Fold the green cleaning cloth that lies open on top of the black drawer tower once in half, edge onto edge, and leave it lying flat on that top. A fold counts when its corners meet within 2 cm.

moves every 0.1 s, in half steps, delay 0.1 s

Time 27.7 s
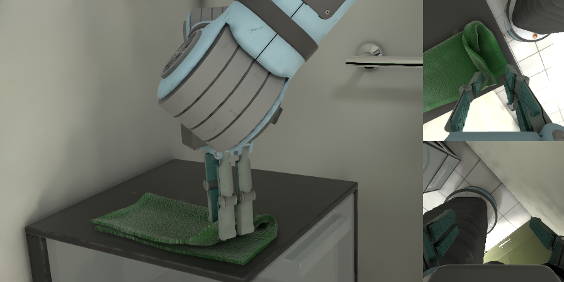C515 R642616464500600500598500521120e654544407 L498575437500600499545499411040e499523378

L500502500500500500500
hold
L500498500500500500472
hold
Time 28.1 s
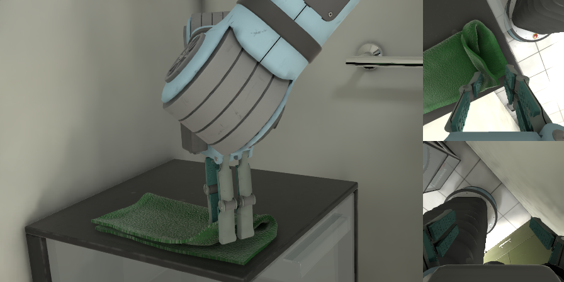C515 R642616464500600500598500521120e654544407 L498576437500600499545499411040e499524378

hold
hold
L500500500500500500497
L500500500500500500494
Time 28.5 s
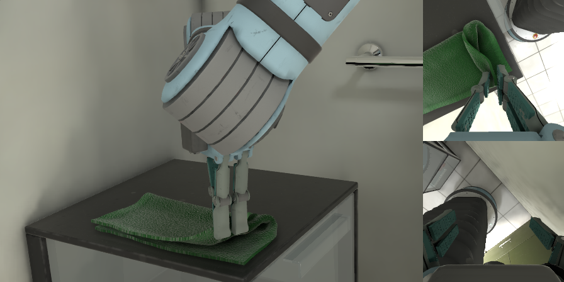C515 R642616464500600500598500521120e654544407 L498576437500600499545499411011e499524378

L500500500500500500505
L502500499500500500508
L502500499500500500495
L500500500
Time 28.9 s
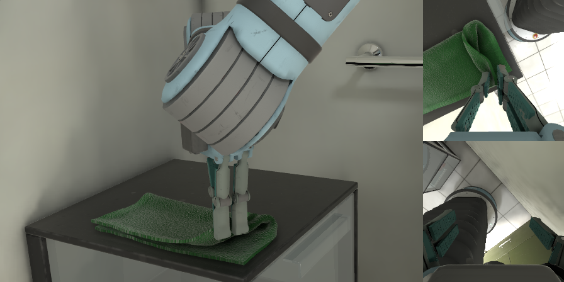C515 R642616464500600500598500521120e654544407 L498576437500600499545499411010e500524378

hold
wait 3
L500498500
L502490499
L503482500
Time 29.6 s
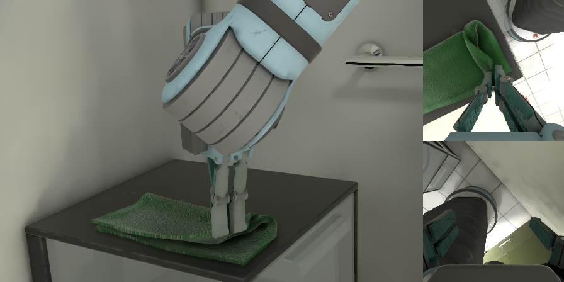C515 R642616464500600500598500521120e654544407 L498576437500600499545499411003e499524378

L504476499
L506472500
L504472499
L503474495
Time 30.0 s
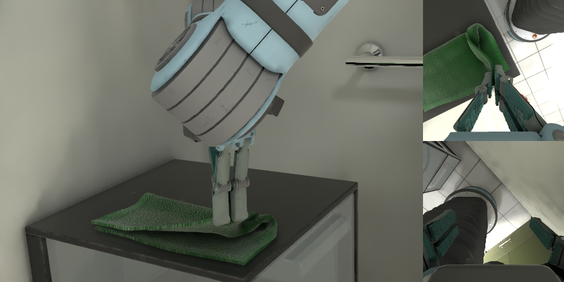C515 R642616464500600500598500521120e654544407 L499571437500600500545500411003e497521378

L502478493
L502484493
L502492496
L500496500
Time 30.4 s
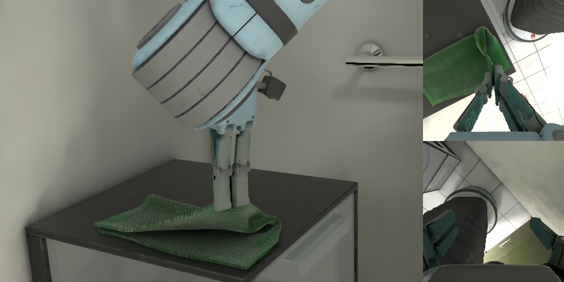C515 R642616464500600500598500521120e654544407 L499567436500600500545500411003e494518377

hold
hold
hold
hold
L498512491505500496500
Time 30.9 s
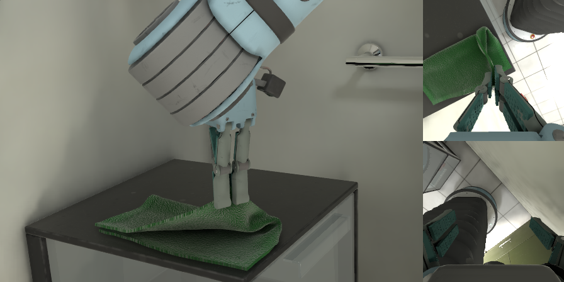C515 R642616464500600500598500521120e654544407 L499566436500600499545499411003e493517377

L495526483509500495500
L494532478514500498500
L497534479516500500500
L498534483514500498500
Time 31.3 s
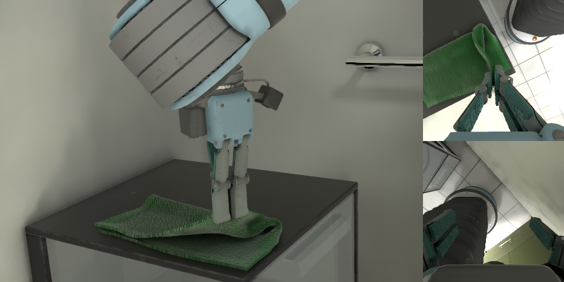C515 R642616464500600500598500521120e654544407 L499571433502600505545504411003e490511371

L499532487510500496521
L499516493506500498500
L500500497502500499539
L500482500497500503500
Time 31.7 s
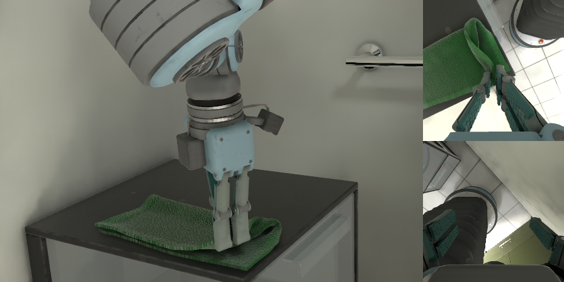C515 R642616464500600500598500521120e654544407 L498577431504599513546510412023e488506365

L501470502493498504500
L504460510494488502500
L506458519497478500470
L508466530499472498500
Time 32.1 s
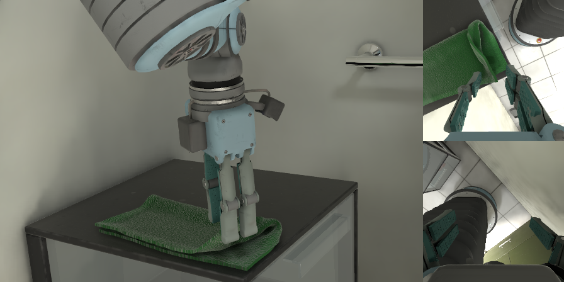C515 R642616464500600500598500521120e654544407 L499571431502600510548508413044e487504367

L510476542499472496500
L512486548500472497500
L515494551500472497500
L518502551500472497500
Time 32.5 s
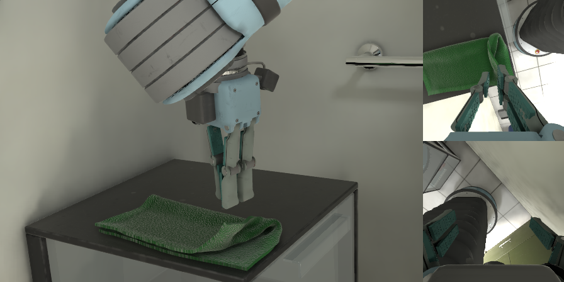C515 R642616464500600500598500521120e654544407 L500565439502600509565506424014e491514375

L518508551500472497500
L518516548502470499500
L518518542500472500500
L511512525500484500500
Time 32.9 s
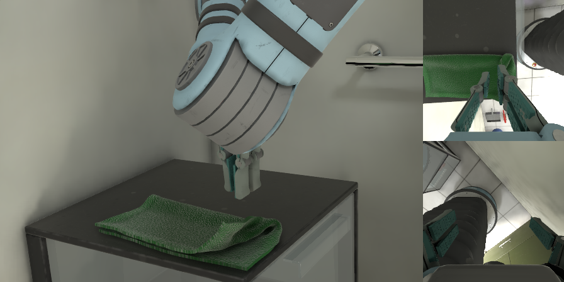C515 R642616464500600500598500521120e654544407 L504567450502600509580504440014e503527387

hold
hold
hold
hold
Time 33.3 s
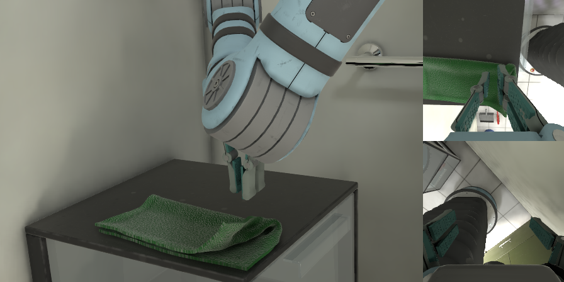C515 R642616464500600500598500521120e654544407 L505569453502600509584503446014e507530391

L490520498497500487500
L482540497492502475500
L479542497491502471500
L482538497490500474500
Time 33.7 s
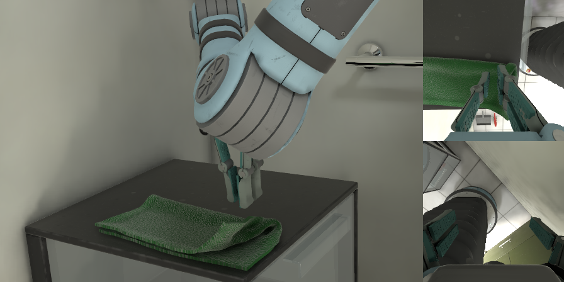C515 R642616464500600500598500521120e654544407 L504573453510599506583495445014e505529391

L487530498495500486500
L496524498
L502516499
L503508500501500502509
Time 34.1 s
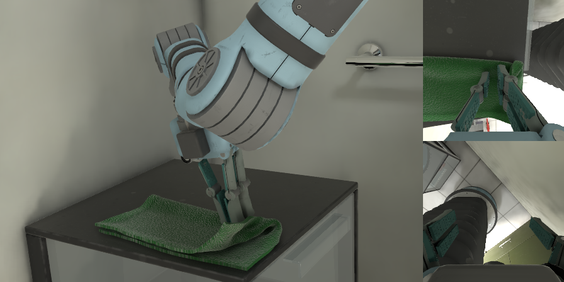C515 R642616464500600500598500521120e654544407 L501580452523597502582482445014e504528393

L503504500
L504500502501500502518
L503498503503500503500
L503500503501500504509
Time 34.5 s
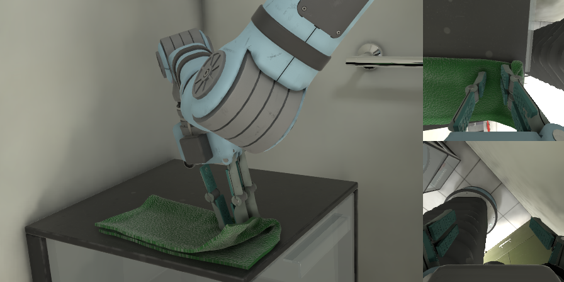C515 R642616464500600500598500521120e654544407 L502581453522597503582483445031e504528393

L505500503
L505500503501500502511
L505500503503500503500
L504500502503500503511
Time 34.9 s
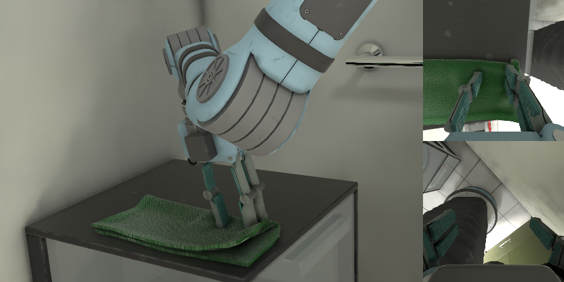C515 R642616464500600500598500521120e654544407 L502581453520598503582485445048e505529393

L504502502
L505502503501500502510
L505502503503498503500
L504500502
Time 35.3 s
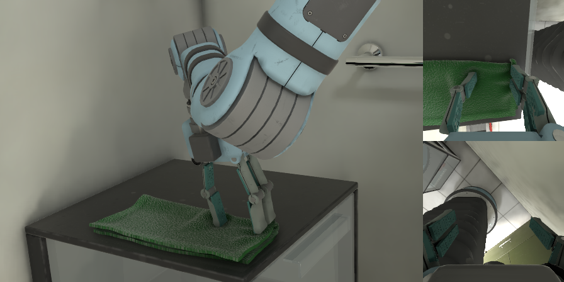C515 R642616464500600500598500521120e654544407 L504581454518598505583488445067e507530392

L501492502501500502500
L498476501
L487452503502500506500
L474430504502500511500
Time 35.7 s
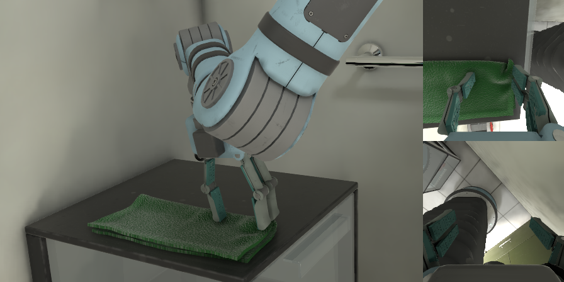C515 R642616464500600500598500521120e654544407 L503577454516598506583490445067e505529392

L464426502502500514500
L465438499502500511500
L476464500501500507500
hold
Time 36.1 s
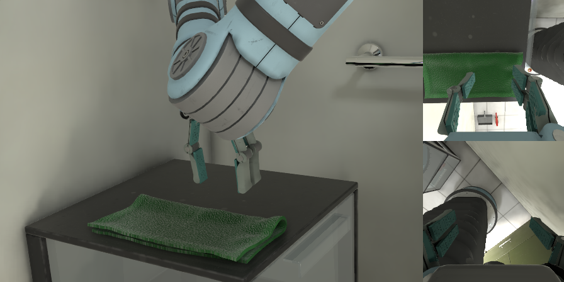C515 R642616464500600500598500521120e654544407 L497565455507599508584498445067e499523392

hold
hold
L492470512507500496533
L480442526512500492500
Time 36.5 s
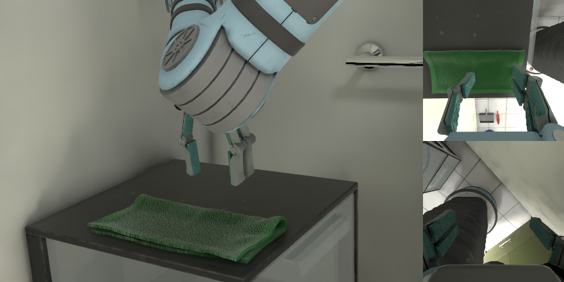C515 R642616464500600500598500521120e654544407 L496563455506599508584499445067e498523392

L471436536512500492500
L464446544512500495500
L460458554511498501500
L461468553508498503500
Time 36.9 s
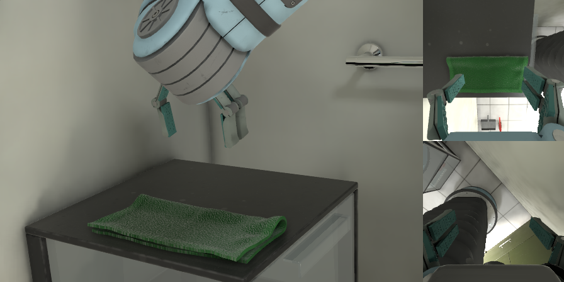C515 R642616464500600500598500521120e654544407 L490551462511598516584500445100e492515396

L475480535
L491492514503500503500
hold
hold
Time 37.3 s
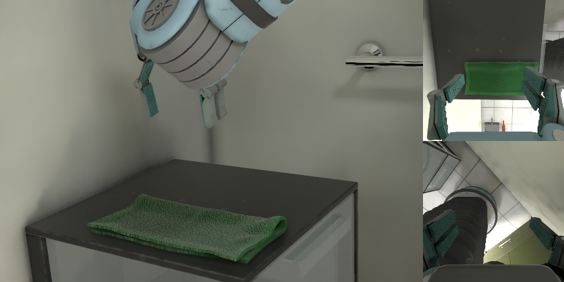C515 R642616464500600500598500521120e654544407 L485547469510598520584502446100e493514404

hold
hold
hold
hold
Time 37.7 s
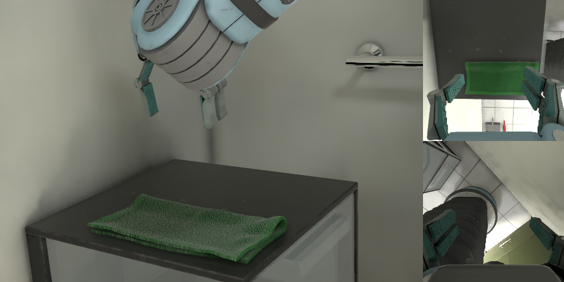C515 R642616464500600500598500521120e654544407 L485547469509598520584503446100e493514403

hold
hold
hold
hold
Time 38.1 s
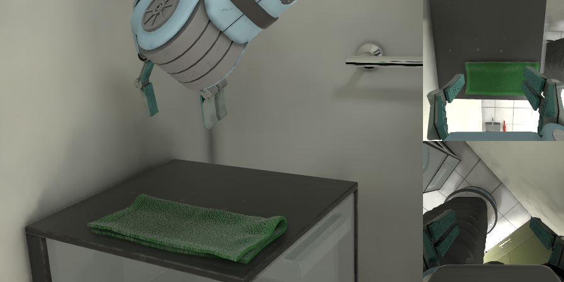C515 R642616464500600500598500521120e654544407 L485547469509598520584503446100e493514403

hold
hold
hold
hold
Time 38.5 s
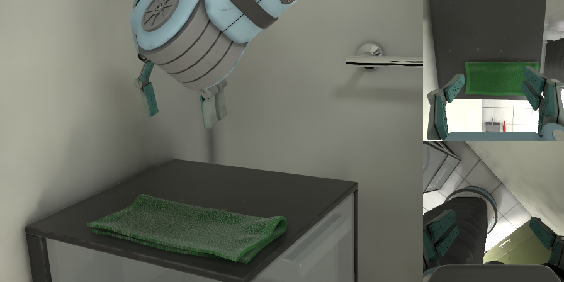C515 R642616464500600500598500521120e654544407 L485547469509598520584503446100e493514403

done
